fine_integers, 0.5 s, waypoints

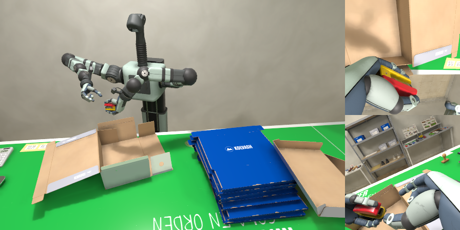R 455 -90 299, 18 93 -33, 98 -21 -6, 26, tips 12 13 105, 12 66 105, 5 37 62, -9 34 56. L 476 -18 267, -9 -98 -19, -20 -17 97, 28, tips 13 -18 104, 18 -59 105, 3 -60 105, -10 -55 102. Base. Camera 1251 544 766, -82 -23 -53, -26 96 -1
45512,-8990,29906,-16496,-12716,-11109,2603,1245,1272,10468,1238,6595,10541,504,3675,6235,-862,3410,5571,47645,-1841,26691,17491,-2430,606,2843,1279,-1829,10426,1774,-5889,10523,326,-5975,10492,-1044,-5466,10205,0,0,0

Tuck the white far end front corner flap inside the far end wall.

45571,-9573,29836,-16506,-12723,-11111,2638,1248,1262,10468,1276,6596,10548,504,3650,6222,-862,3410,5581,47688,-2394,26654,17537,-2377,522,1426,1315,-2765,10236,1743,-5360,10425,334,-5673,10404,-1046,-5508,10208,71,-204,9
